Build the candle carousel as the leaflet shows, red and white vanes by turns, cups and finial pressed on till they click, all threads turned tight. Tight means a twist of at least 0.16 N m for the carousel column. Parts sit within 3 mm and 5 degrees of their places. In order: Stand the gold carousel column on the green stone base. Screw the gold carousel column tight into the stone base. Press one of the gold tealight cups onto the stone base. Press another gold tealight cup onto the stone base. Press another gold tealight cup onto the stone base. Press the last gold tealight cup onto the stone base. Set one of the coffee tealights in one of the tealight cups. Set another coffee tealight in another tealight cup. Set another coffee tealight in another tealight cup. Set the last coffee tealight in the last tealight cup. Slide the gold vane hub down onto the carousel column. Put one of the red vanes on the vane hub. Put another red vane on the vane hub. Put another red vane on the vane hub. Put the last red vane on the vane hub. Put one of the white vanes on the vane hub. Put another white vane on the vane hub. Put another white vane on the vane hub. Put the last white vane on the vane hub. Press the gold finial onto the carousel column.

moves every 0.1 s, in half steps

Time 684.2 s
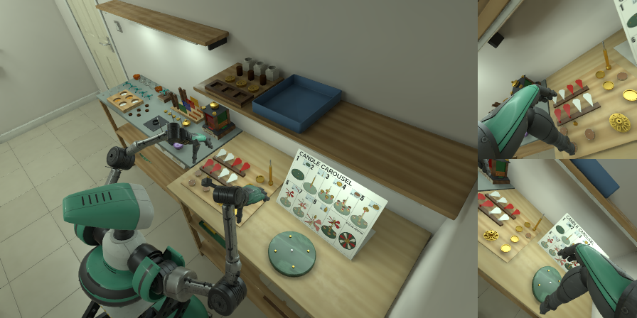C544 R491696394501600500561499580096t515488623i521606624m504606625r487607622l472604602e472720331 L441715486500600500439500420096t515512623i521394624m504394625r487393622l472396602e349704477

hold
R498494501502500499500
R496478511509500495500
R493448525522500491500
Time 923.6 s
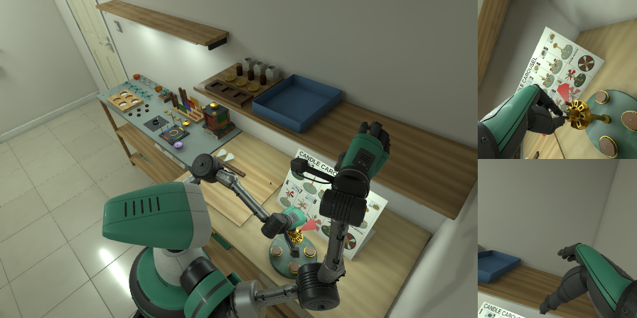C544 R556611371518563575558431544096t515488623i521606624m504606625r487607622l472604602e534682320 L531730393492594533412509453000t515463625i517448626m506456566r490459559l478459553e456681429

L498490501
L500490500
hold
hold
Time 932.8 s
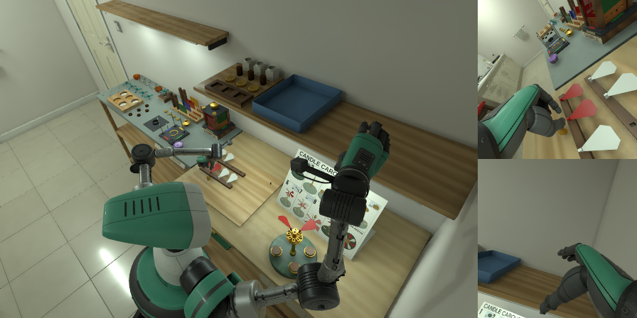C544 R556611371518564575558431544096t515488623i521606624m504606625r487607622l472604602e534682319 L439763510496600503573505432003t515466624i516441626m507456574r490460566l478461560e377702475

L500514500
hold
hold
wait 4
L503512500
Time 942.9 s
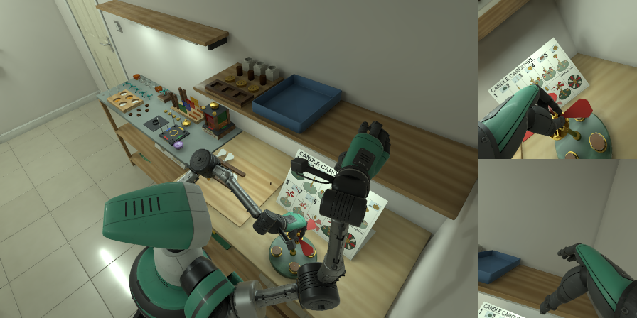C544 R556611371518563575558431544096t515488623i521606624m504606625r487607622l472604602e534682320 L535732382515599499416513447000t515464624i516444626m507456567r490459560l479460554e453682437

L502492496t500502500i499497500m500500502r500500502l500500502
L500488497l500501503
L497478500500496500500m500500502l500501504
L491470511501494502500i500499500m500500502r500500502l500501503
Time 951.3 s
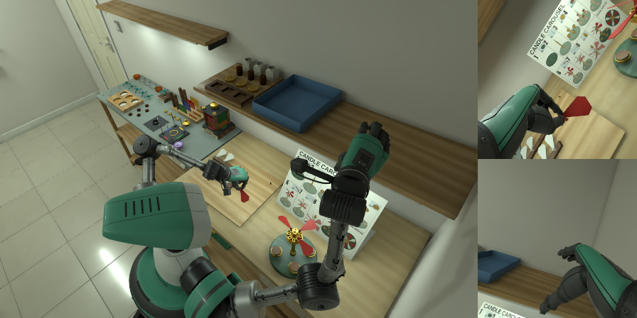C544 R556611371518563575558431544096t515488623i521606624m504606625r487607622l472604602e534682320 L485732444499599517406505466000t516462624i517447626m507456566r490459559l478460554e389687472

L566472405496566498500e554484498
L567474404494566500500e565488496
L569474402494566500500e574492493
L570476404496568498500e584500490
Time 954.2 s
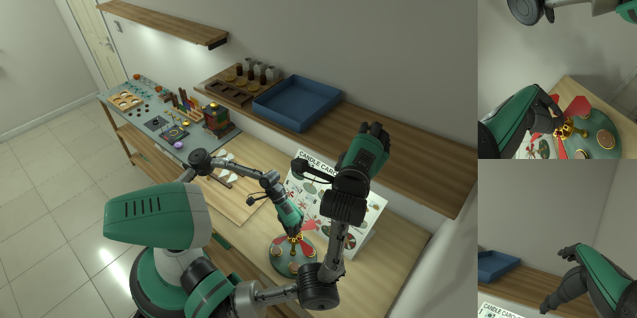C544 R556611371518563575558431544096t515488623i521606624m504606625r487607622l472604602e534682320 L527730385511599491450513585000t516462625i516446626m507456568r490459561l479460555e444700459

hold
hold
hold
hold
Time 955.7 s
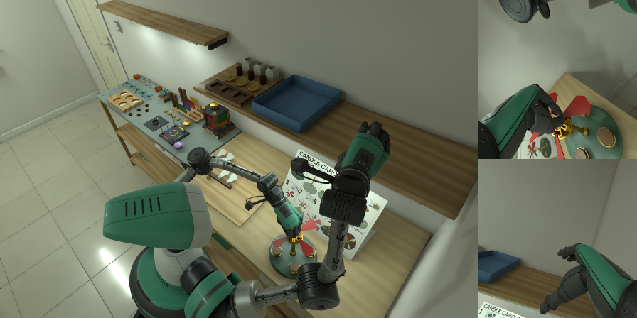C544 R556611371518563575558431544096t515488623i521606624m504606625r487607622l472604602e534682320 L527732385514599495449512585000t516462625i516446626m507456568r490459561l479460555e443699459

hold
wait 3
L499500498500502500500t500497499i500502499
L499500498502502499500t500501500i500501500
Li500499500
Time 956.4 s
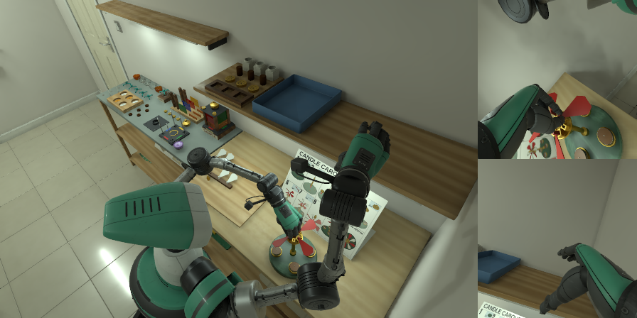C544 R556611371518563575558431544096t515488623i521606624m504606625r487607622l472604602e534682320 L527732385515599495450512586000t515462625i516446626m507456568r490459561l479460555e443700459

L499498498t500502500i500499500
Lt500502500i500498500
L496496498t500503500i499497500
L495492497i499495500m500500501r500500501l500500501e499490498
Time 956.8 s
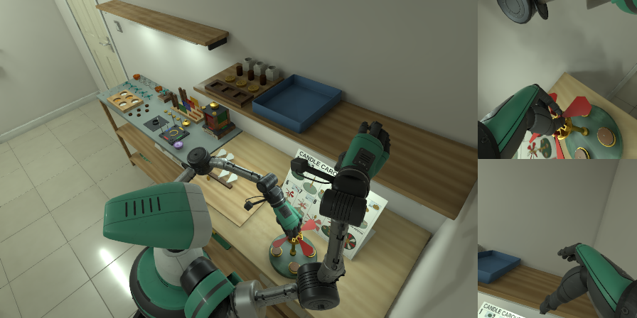C544 R556611371518563575558431544096t515488623i521606624m504606625r487607622l472604602e534682320 L527732385515599495450511586000t515465625i516444626m507456568r490459561l479460555e443699459

L496486498i500496500m500501503r500500502l500500502e496484498
L496482498500496500500i500498500m500501504e496484498
L497480500500490500500r500500502l500500502
L494482505502474499500m500500502r499500502
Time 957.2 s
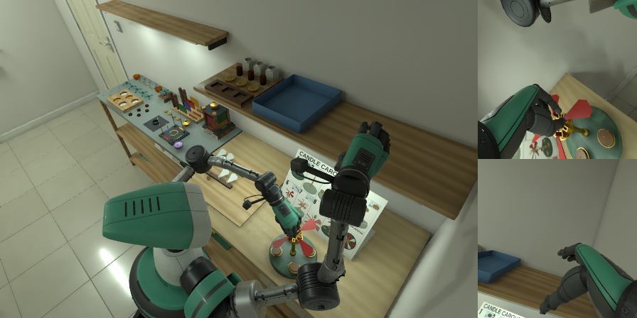C544 R556611371518563575558431544096t515488623i521606624m504606625r487607622l472604602e534682320 L526729384515599496447511584002t515466625i516441626m507457572r490459563l479460557e442696459

L491482514503458497500m500500502l500500502
L484482522505446496500r500500502
L480482531505440496500l500501501e449422497
L475486541506436498500r500501501
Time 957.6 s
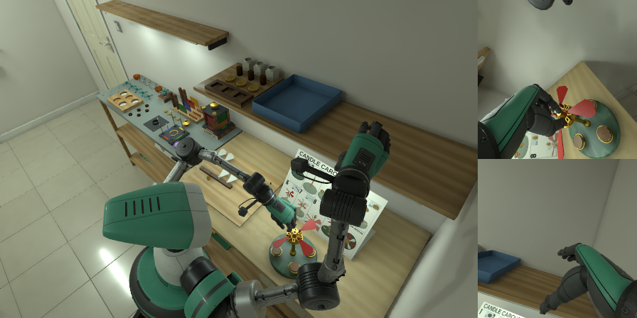C544 R556611371518563575558431544096t515488623i521606624m504606625r487607622l472604602e534682320 L523725390517598505420511560002t515466625i516441626m507457574r490459565l478460559e434683460

L472490546506434498500r500501501
L473496551504434499500l501500501
L471500555506434500500
L469504559507434502500e477458477
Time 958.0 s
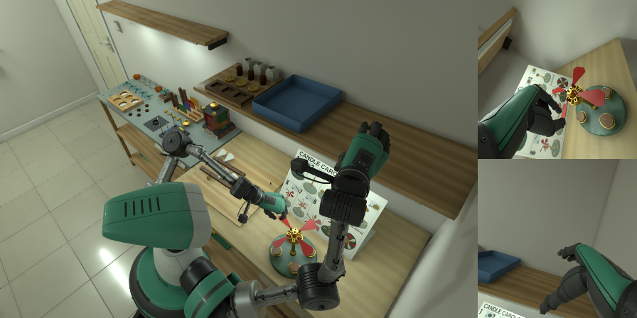C544 R556611371518563575558431544096t515488623i521606624m504606625r487607622l472604602e534682319 L517724401513598516402510516002t515466625i516441626m507457574r490460566l479461560e425672457

L469508562507436502500e482462476
L468512563505436503500e490470477
L467516566505434503500e497478479
L466520570507434505500e503482479
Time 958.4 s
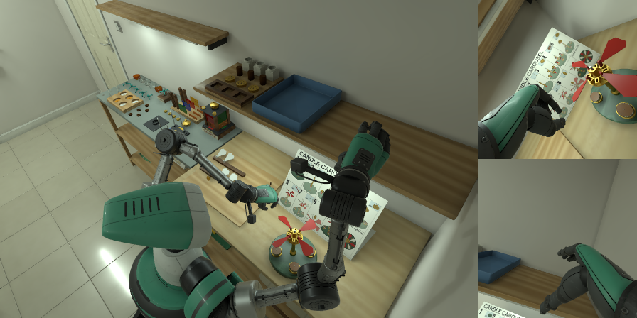C544 R556611371518563575558431544096t515488623i521606624m504606625r487607622l472604602e534682320 L510726415502597524405510469002t515466625i516441626m507457574r490460566l479461560e422665453

L466524570505434506500e507488483
L464526571504434507500e511492485
L463530573504434507500e513498491
L463532576504434507500e513504497
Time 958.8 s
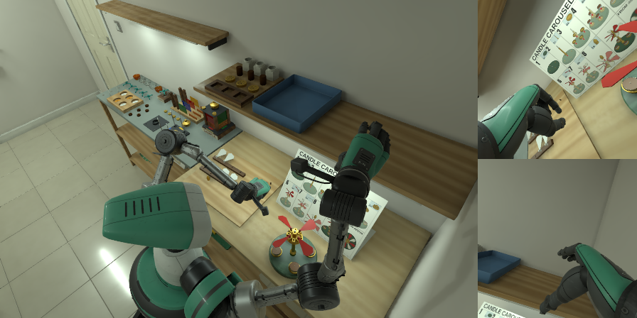C544 R556611371518563575558431544096t515488623i521606624m504606625r487607622l472604602e534682320 L502732431487596524430509429002t515466625i516441626m507457574r490460566l479461560e423663450

L461534577502434509500e514510501
L458538580501434507500e512514508
L457540581501436507500e510518515
L451542583499436508500e507522520
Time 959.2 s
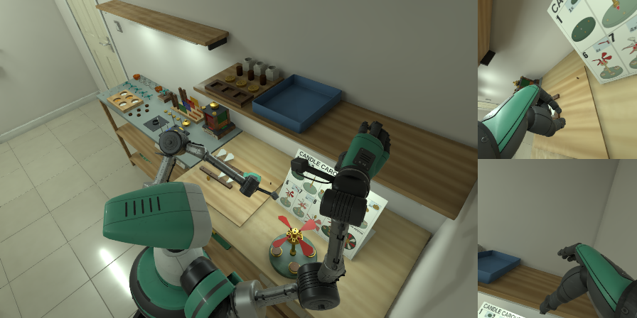C544 R556611371518563575558431544096t515488623i521606624m504606625r487607622l472604602e534682320 L493739448473595516470507405002t515466625i516441626m507457574r490460566l479461560e425666452

L449542585499434508500e506526522
L448544589500434506500
L445546591498436507500
L439546594498436507500
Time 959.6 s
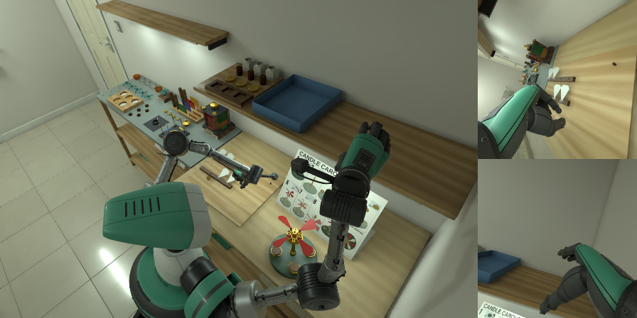C544 R557611371518563575558431544096t515488623i521606624m504606625r487607622l472604602e534682320 L481749466465594499518506402002t515466625i516441626m507457574r490460566l479461560e425673458

L434548595497436505500e485538534
L433546594497438505500e481538533
L436542588497442505500e482540531
L451532565497452503500e487534525
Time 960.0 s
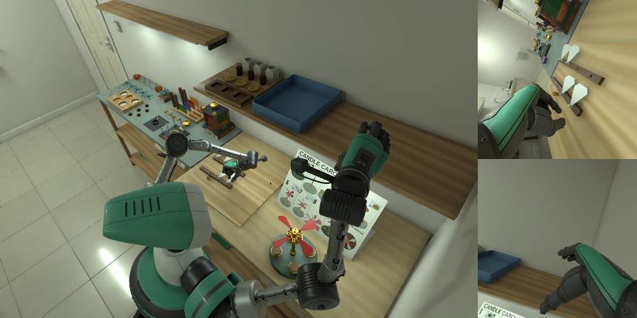C544 R556611371518564575558431544096t515488623i521606624m504606625r487607622l472604602e534682320 L467759485466592480560505420002t515466625i516441626m507457574r490460566l479461560e421682466

L468522542498464501500e493522514
L485518519500480503500
L495518504
L500512500
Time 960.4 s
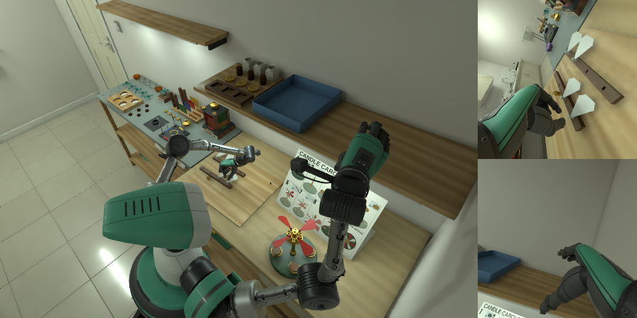C544 R556611371518563575558431544096t515488623i521606624m504606625r487607622l472604602e534682320 L463763491469591473573505432002t515466625i516441626m507457574r490460566l479461560e421686468

L500506500502500499500
hold
hold
hold
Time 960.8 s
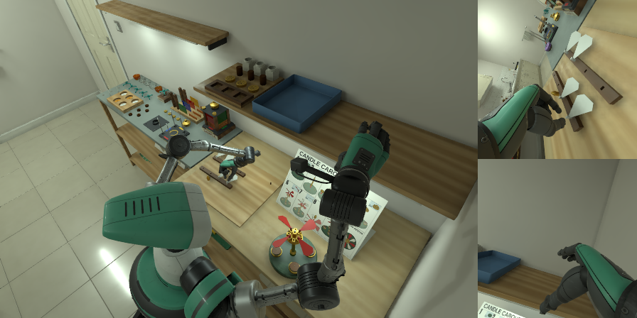C544 R556611371518563575558431544096t515488623i521606624m504606625r487607622l472604602e534682320 L463764491469591474573505432002t515466625i516441626m507457574r490460566l479461560e421686468

hold
hold
L499512498
L499524498
L497528497498500501500
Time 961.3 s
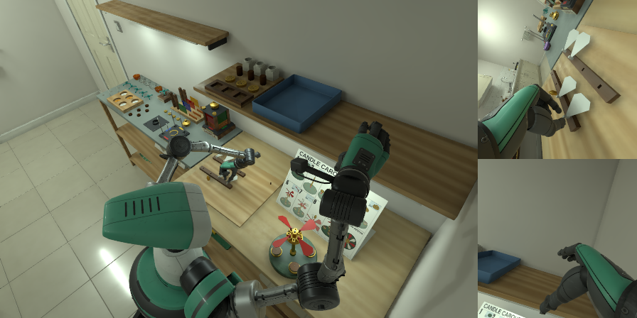C544 R556611371518563575558431544096t515488623i521606624m504606625r487607622l472604602e534682320 L463767490469591474573505432002t515466625i516441626m507457574r490460566l479461560e421687468

L499522498e501518507
L499512498
hold
hold
L500500500
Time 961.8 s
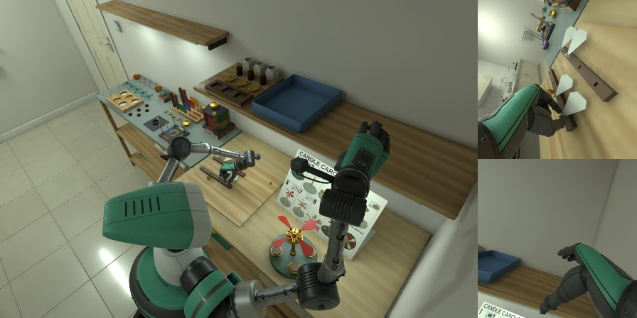C544 R556611371518563575558431544096t515488623i521606624m504606625r487607622l472604602e534682320 L463770490469591473573505432002t515466625i516441626m507457574r490460566l479461560e421689469

Lt500496500i501504500
Lt500494500i501507500
Lt500494500
Lt499494500i500506499
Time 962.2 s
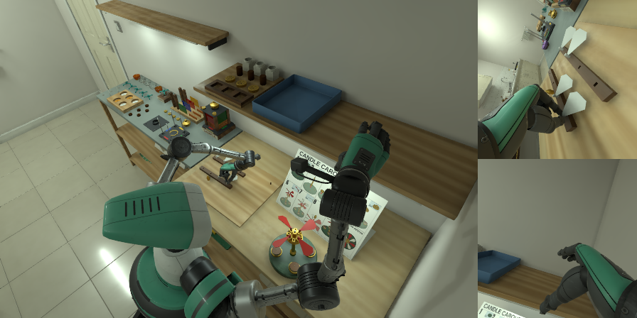C544 R556611371518564575558431544096t515488623i521606624m504606625r487607622l472604602e534682320 L463770490469591473573505432000t515462625i517445627m507457574r490460566l479461560e422690469

Lt500497499i500506498
Lt500494497i501509497m500499498r500500498l500500498
Lt501494497m500500497r500500497
Li501507498m500500497l500500497
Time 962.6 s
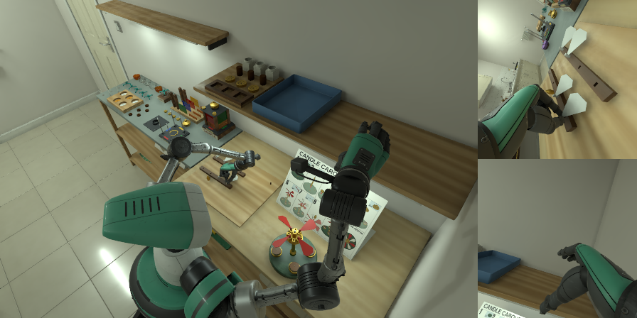C544 R556611371518564575558431544096t515488623i521606624m504606625r487607622l472604602e534682320 L463770490469591473573505432000t515462624i516447626m507457572r490460564l479461558e421690469

Lm500500497r500500497
Lm500500497r500500497l500500498
Lm500500497r500500497l500500498
L500496500
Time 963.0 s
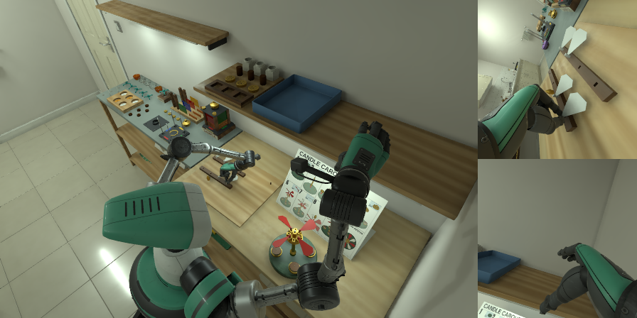C544 R556611371518563575558431544096t515488623i521606624m504606625r487607622l472604602e534682320 L463770490469591473573505432000t515462624i516447626m507457568r490460561l478460555e421690469

L500480500m500499498r500499498l500499498
L502462496500502500500
L511446485500514500500
L525436470502532499500
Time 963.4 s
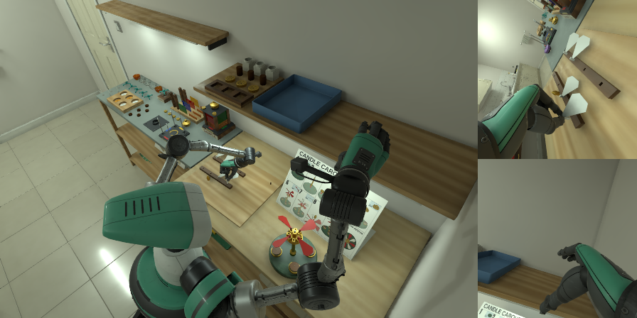C544 R556611371518564575558431544096t515488623i521606624m504606625r487607622l472604602e534682320 L464761489467591476568505427000t515462624i516447626m507456566r490459559l478460554e420686468

L546428446503548497500
L561426425503558497500t501495499i501505498e514446464
L571426414500564497500m500500501r500500501e521446457
L571428411500566497500l501500501
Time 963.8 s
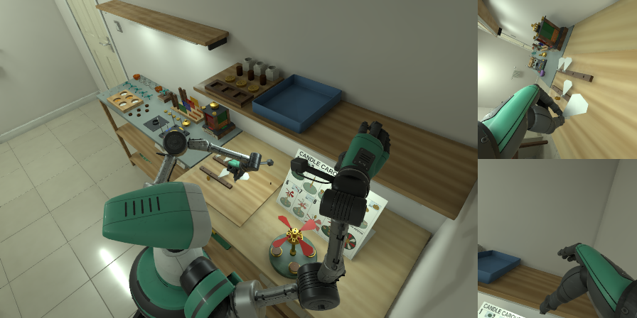C544 R557611371518563575558431544096t515488623i521606624m504606625r487607622l472604602e534682320 L477746473462592493530505405000t515462625i516447626m507456567r490459560l478460554e422675461

L568434411500566497500
L565436411500564497500
L564440412499564496500e509466462
L562442410499566496500e506468465
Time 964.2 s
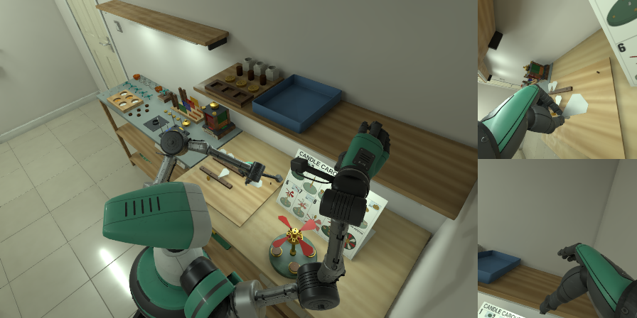C544 R556611371518564575558431544096t515488623i521606624m504606625r487607622l472604602e534682320 L492732455465593511482505402000t515461625i516446626m507456567r490459560l479460555e425668453

L561446409499566496500e506474471
L558450409499564496500t501494498i501506498e506480473
L557456407496564495500t501493498i501507498e507486478
L556460406495566497500m500500499r499499499l500500499e508492482
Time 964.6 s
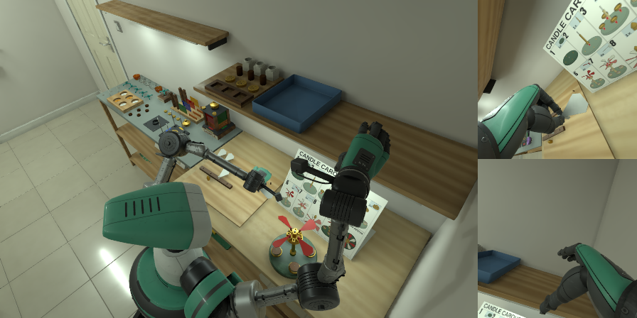C544 R556611371518563575558431544096t515488623i521606624m504606625r487607622l472604602e534682320 L505722435476594525438505421000t515461624i516446626m507456567r490459560l479460555e427663447

L554466404496566495500e512494484
L553474403496564495500e518500487
L553482397496564498500e523506487
L553490397496566498500e528512489
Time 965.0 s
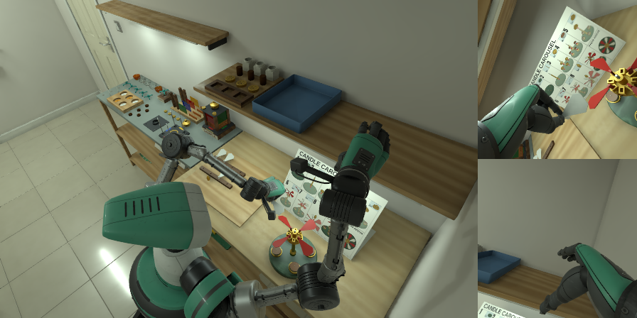C544 R556611371518563575558431544096t515488623i521606624m504606625r487607622l472604602e534682320 L516717414491595531409504459000t515461625i516446626m507456566r490458559l478459554e431663443

L552500396495566497500e533518492
L549510395493564498500e537522491
L546522398494564500500e545530490
L541530405494560500500e543536494
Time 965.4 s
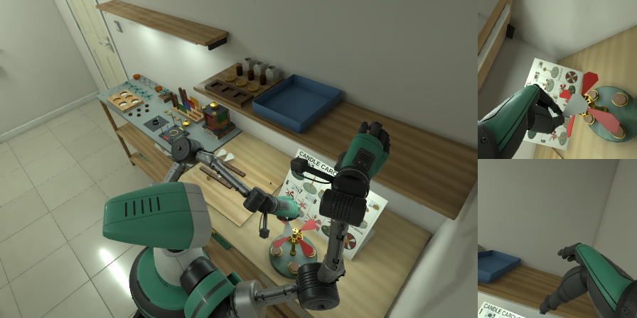C544 R556611371518563575558431544096t515488623i521606624m504606625r487607622l472604602e534682320 L527720391505595529400504506000t515461625i516446626m507456566r490458559l478459554e439667441

L532532427494550500500e534534499
L520532453494538500500e524530506
L511528479496522498500
L503524495497508500500t501495498i501506498
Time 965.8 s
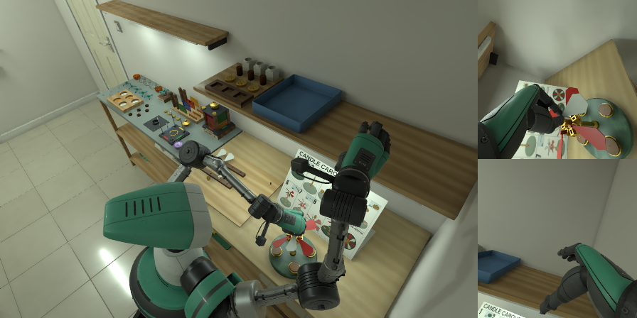C544 R556611371518564575558431544096t515488623i521606624m504606625r487607622l472604602e534682320 L531726382512596525405504529000t515461625i516446626m507456566r490458559l478459554e445673441

L498514501m500500501
L498506501500500500500r500500501l500500501
Li501505498
L500500500
